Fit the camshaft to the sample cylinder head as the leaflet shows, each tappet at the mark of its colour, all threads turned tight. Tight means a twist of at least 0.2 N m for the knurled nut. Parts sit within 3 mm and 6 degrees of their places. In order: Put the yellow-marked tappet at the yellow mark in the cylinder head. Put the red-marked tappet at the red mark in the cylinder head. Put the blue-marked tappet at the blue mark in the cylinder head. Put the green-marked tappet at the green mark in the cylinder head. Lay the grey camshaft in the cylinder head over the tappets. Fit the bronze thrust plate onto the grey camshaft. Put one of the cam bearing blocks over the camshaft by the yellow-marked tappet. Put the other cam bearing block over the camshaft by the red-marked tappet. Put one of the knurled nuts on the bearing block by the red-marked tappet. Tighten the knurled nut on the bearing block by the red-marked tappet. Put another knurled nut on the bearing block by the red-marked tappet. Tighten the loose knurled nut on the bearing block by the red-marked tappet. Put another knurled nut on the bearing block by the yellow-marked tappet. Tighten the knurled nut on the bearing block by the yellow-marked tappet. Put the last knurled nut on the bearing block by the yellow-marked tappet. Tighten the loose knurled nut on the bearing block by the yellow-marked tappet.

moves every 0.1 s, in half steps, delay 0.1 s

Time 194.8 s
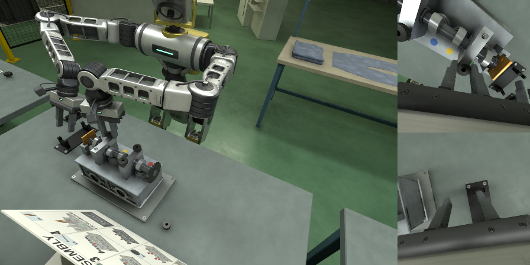C543 R387641396481590462410500544049e358576476 L437626376500600500403500524025e509579368

L500502500501616502500
L502502500501614502500
L502502500500614502500
L502502500500616500500
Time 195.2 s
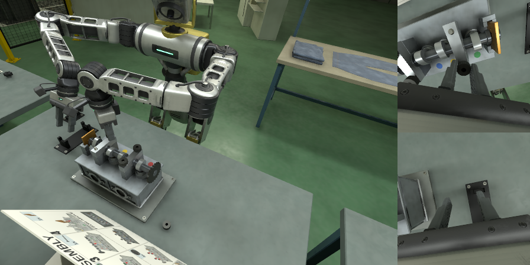C543 R387641396481590462410500544049e358576476 L437626376500600500457500590025e509579368

L502502500500616500500
L502502500500614500500
L502502500500614500500
L502502500500616500500
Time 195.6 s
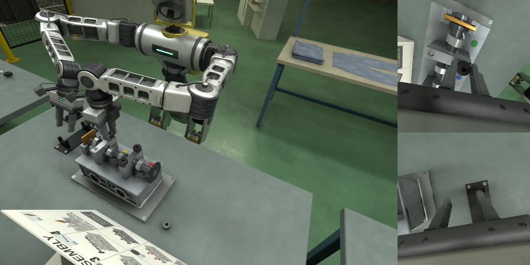C543 R387641396481590462410500544049e358576476 L437626376500600500542500591025e509580368

L502502500500616500500
L500502498500614500500
L500502498500614500500
L500502498500616500500
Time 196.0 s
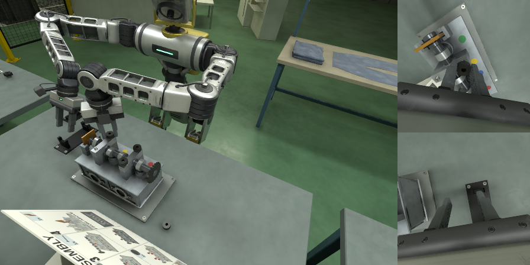C543 R387641396481590462410500544049e358576476 L437626376500600500597500525025e508580369

L500502498502616500500
L500502498502614500500
L500502498500614502500
L500502500500612502500
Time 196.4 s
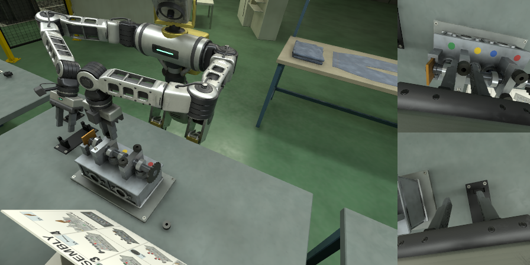C543 R387641396481590462410500544049e358576476 L437626376501600500581500441025e508580369

L500502500500592502500
L500502500500568500511
L500502500500538500500
hold
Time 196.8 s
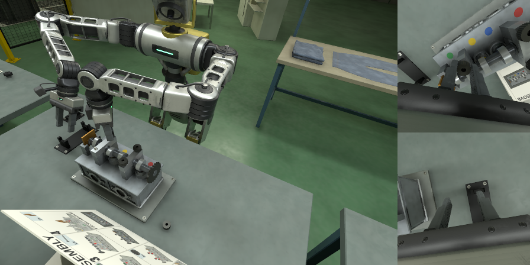C543 R387641396481590462410500544049e358576476 L437626376500600500524499403030e508580369

hold
L500498500500494500500
L500498500500458500500
L500500500500420500500
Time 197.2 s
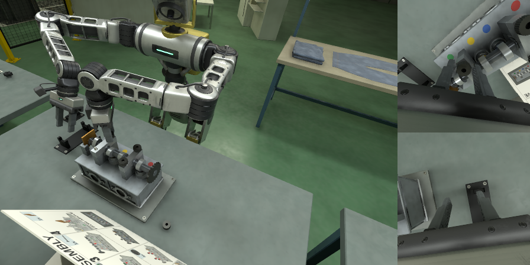C543 R387641396481590462410500544049e358576476 L437627376500600500520500402036e508580369

L500500500500398500500
L500500498500390500500
L500500498500386500500
L500500500500384500500
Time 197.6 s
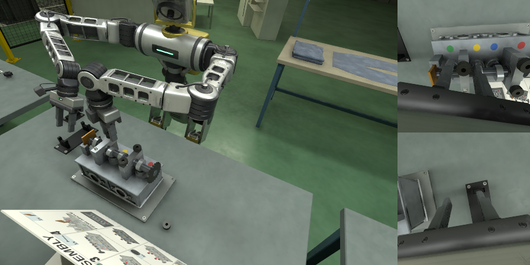C543 R387641396481590462410500544049e358576476 L437627376500600500580500440036e509580368

L500500502500384500500
L500500500500386500500
L500500500500386500500
L500500500500386498500
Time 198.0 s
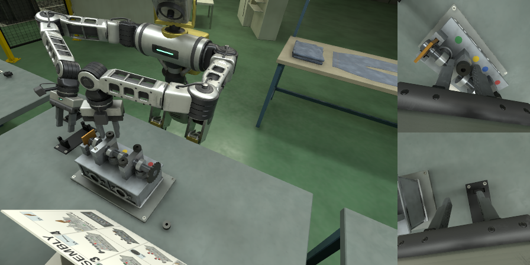C543 R387641396481590462410500544049e358576476 L437627376500600500597500523036e509580368

L500500500500386498500
L498500500500384500500
L500500500500384500500
L500500500500386500500
